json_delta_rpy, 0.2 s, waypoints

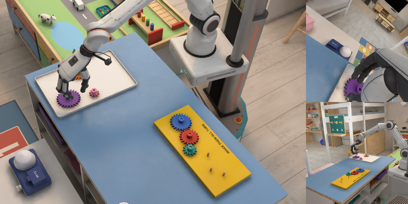R 750 170 85, -2 0 -100, 98 17 -2, 38, tips 21 37 176, 33 97 178, 9 96 178, -14 57 94, -31 55 85. Camera 949 1374 1455, -28 -58 -77, -93 37 5

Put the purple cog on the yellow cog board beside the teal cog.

{"arm": {"position": {"x": 23.9, "y": -27.2, "z": -10.2}, "rotation": {"roll": -0.1, "pitch": -0.6, "yaw": -0.2}, "grip": 0.29, "thumb": {"thumb_x": 0.1, "thumb_y": -0.3, "thumb_z": 0.0}, "index": {"index_x": 0.6, "index_y": 0.4, "index_z": 0.0}, "middle": {"middle_x": 0.0, "middle_y": -0.1, "middle_z": -0.1}, "ring": {"ring_x": -0.1, "ring_y": 0.0, "ring_z": 0.0}, "little": {"little_x": 0.3, "little_y": 0.0, "little_z": 0.1}}}
